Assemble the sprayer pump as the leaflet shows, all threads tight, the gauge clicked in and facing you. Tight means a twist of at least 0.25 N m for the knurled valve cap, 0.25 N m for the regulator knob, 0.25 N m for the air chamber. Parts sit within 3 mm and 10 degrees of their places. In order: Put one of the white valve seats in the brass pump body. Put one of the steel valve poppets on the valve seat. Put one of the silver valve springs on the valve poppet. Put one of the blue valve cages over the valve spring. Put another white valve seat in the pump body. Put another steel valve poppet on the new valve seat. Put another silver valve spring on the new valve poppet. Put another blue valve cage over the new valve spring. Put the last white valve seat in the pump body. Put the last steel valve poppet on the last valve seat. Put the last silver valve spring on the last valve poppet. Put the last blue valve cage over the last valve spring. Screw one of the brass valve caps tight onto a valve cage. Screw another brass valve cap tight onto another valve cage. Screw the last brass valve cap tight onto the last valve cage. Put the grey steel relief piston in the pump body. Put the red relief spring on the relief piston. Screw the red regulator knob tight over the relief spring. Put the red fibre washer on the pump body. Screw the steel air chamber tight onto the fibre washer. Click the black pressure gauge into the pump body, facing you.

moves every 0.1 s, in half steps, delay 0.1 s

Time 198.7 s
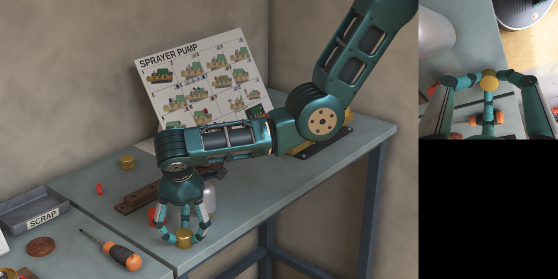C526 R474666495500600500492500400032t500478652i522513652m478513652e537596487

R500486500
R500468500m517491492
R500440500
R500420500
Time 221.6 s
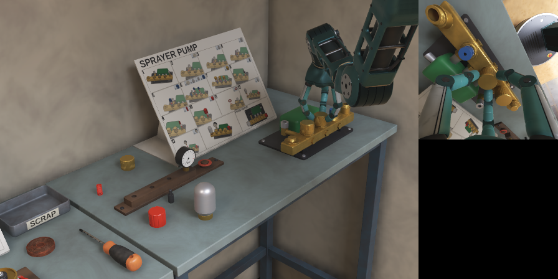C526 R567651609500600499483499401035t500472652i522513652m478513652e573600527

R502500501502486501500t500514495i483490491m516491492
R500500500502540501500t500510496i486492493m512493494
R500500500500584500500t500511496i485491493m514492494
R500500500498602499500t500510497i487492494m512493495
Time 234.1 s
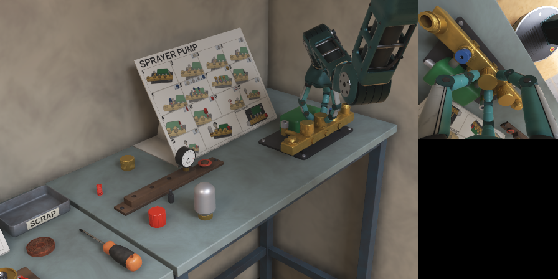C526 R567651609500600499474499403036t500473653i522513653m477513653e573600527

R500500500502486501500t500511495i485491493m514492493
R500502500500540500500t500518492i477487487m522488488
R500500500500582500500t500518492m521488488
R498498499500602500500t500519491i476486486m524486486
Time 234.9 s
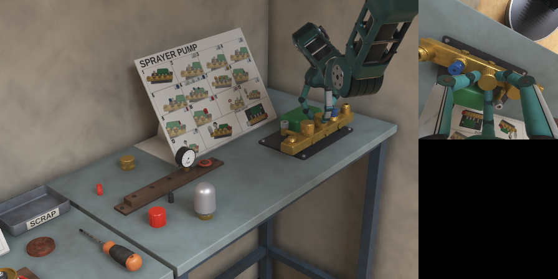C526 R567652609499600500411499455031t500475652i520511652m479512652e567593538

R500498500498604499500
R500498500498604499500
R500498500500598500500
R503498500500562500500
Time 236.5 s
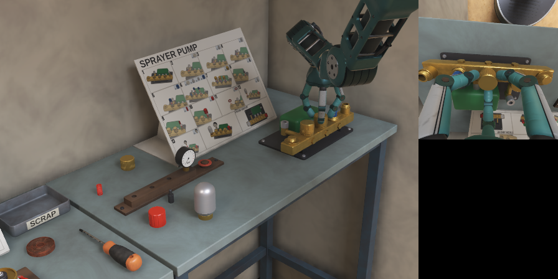C526 R567651609500600499414500450038t500471652i523513652m476514652e568595535

R500500500502396501500i499499501m502499500
R501500498502396501500t500503501i497499501m504498500
R501500498502402501500t500504500
R502500501503440500500t500503499i496498498m504498498
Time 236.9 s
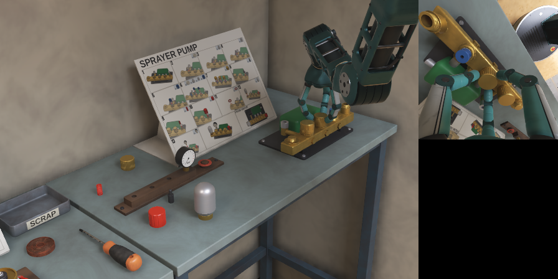C526 R567651609500600499475499403036t500472653i522513653m478513652e573600527

R500500500501488498500t500511495i486492493m513492493
R498502499500542500500t500518492i477487487m523487487
R500500500499582502500t500520491i475486485m525486485
R500500500500602500500m524486486
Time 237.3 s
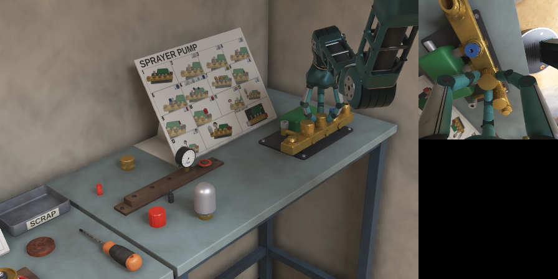C526 R567652609500600500470500405032t500475652i520512652m479512651e572599528

R500500500500606500500
R500498500500606500500
R500500500498606499500
R500500500498606499500
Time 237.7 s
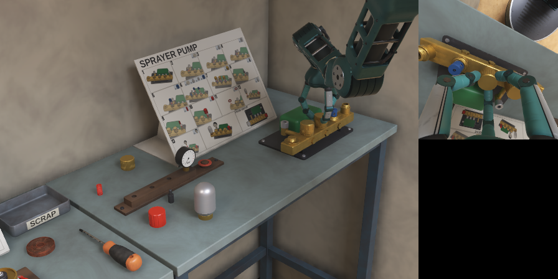C526 R567652609499600500411500454031t500475651i520512651m479512651e567593538

R500498500500604500500
R500498500500604500500
R500498500498598499500
R501498498497562500500
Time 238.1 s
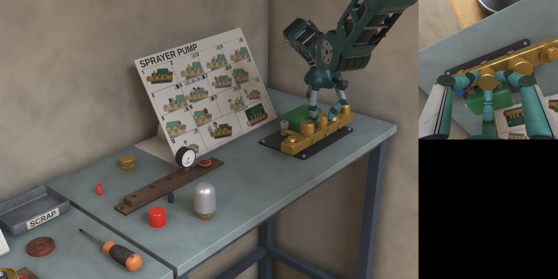C526 R566652609500600501405500531031t500475651i520512651m479512651e564581552

R501498498499522502500
hold
hold
Rt500510496i487493494m513493494
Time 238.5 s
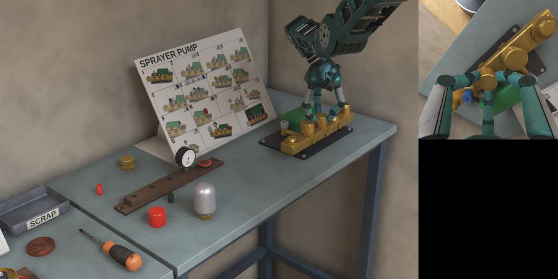C526 R567652609500600500412500548031t500475651i520512651m479512651e565579555

R501498498500492500500t500499500i499500500m501500500
R501498498500454500500i501500500m499500500
R501500498500416500500t500498500i501501500m499501500
R500500497502398501500m499501500
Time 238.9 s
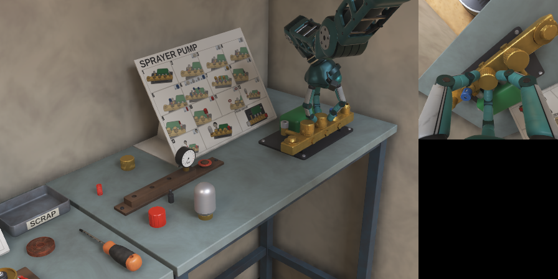C526 R567652609500600500404500526035t500473652i522513652m478513652e565585549

R500500497503394500500t500499500
R500500500501394498500
R500500500501394498500i501500500
R500500500502396501500
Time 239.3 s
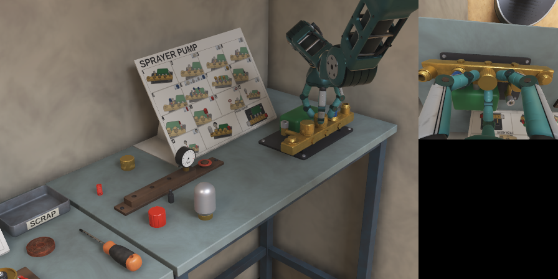C526 R567651609500600499414500450037t500472652i522513652m476514652e568595535

R500500500502396501500t500501501i499499501m501499501
R500500500502394501500t500499501i497498501m503498501
R500500500502402501500
R502500501503440500500t500507497i491495496m509495496
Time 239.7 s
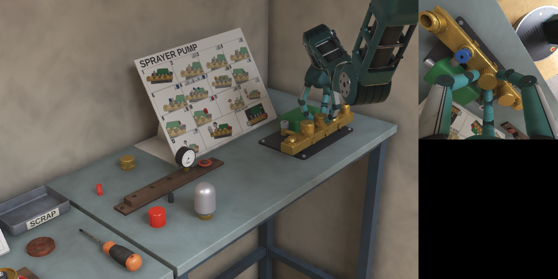C526 R567651609500600499475499403036t500471653i522513653m478513653e573600527

R502500501503486500500t500516493i481489489m518490490
R502500501500540500500t500518492i478487486m521488487
R500500500499584502500t500515494i481489489m518490490
R500498500500602500500t500513495i484491491m516491492
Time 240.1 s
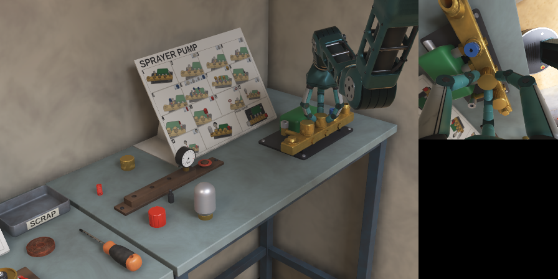C526 R567652609500600500470500404032t500474651i520512652m480512651e572599528

R502498501500606500500t500516494i481489489m518490490
R502498501498606499500t500514494i483490491m516491491
R502498501498606499500t500516494i481489490m519489490
R502498501500606500500t500518493i479488488m521488488
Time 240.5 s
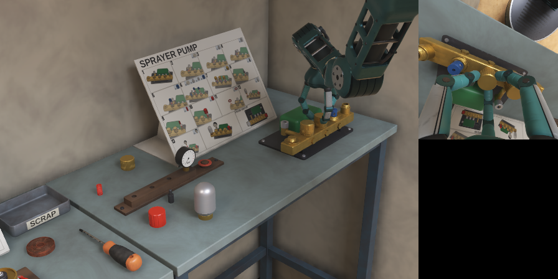C526 R566652609500600500411500454032t500474651i520511652m479512652e567593538

R502498501500608500500t500519492i477487486m524486486
R500498500500608500500m524486485
R503498500497600500500t500519491
R503498500497564500500
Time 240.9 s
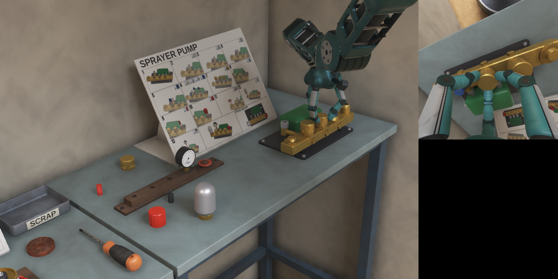C526 R566652609500600501405500530031t500475652i520511651m479512652e564582552

hold
hold
hold
Rt500510496i488493494m513493494
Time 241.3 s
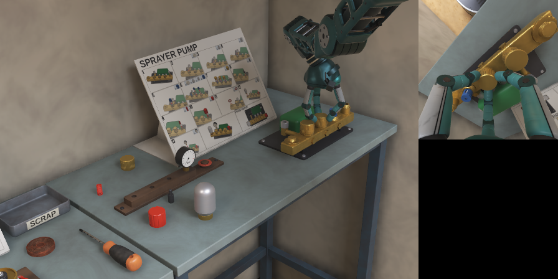C526 R566652609501600500411501546031t500474652i520511651m479512651e564579554

R504498498t500499500i499500500m501500500
Ri501500500m499500500
Rt500498500i501501500m499500500
Rt500498500i501500499m499500499
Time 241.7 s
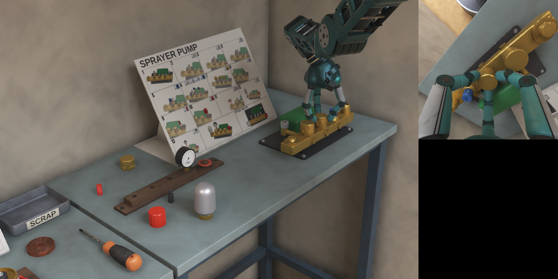C526 R567651609501600500412501547036t500473652i522513652m477513652e565579554

Rt500497500i501501499m499501499
Ri502501499m498501499
hold
hold
Rt500499501i502501501m498501501
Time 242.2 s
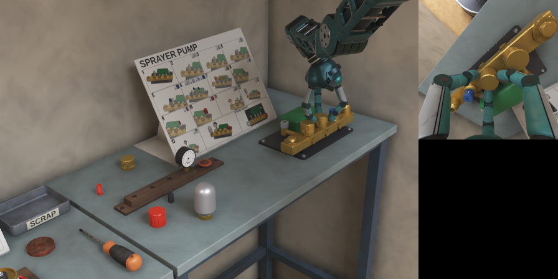C526 R567651609500600500412500547042t500470652i525514651m475515651e565579554

Rt500498501i503502501m498501501
R498498499500496500500m498501501
R498496499500492500500
R500494500500490500500t500499500
R499492502500488500500
